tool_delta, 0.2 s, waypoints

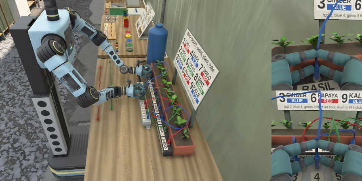R 96 842 1031, 100 0 8, 8 -2 -100, 0, tips 19 -6 109, 19 7 109, -19 12 108, -19 -11 109. L 161 840 1257, 100 -1 -6, -6 1 -100, 0, tips 19 6 109, 19 -7 109, -19 -12 108, -19 11 108. Base. Camera 926, 2 63 77, 100 -3 0

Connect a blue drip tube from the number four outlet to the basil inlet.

R497500499t500510491i500484486m500483487r500516487 L497501501t500489491i500516486m500516487r500484487 B500500500
